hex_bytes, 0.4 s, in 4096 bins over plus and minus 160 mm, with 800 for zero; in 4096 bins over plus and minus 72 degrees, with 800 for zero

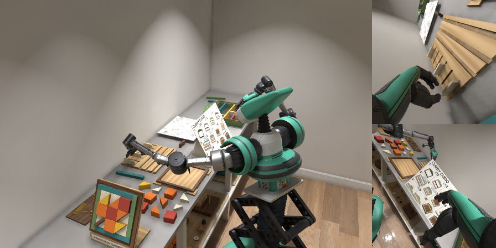R 389 783 1802, 1 100 -1, -100 1 1, 96, tips 15 -12 123, 21 106 124, 4 106 125, -13 107 122, -28 104 102. L -358 1008 1659, -48 85 22, -41 1 -91, 19, tips 15 -30 125, 24 -64 126, 6 -63 126, -9 -41 66, -22 -39 60. Base. Camera 1089, 0 43 90, 100 0 0

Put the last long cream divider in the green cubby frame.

800800800800800800000800800800800800800800800800800800800800800800800809811800800800CE0800800800800800800800800800800800800800800800800800800
